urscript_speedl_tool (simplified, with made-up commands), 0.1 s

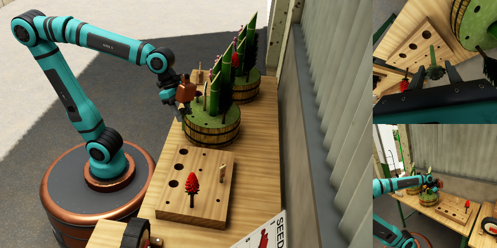R -9 749 1009, 37 88 -30, 62 0 78, 49. Camera 971, 0 62 79, 100 0 0

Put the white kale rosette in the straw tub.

speedl(in_tool([0.053, 0.225, -0.037, -0.15, -0.03, -0.27]), a=5)
rq_move(150)
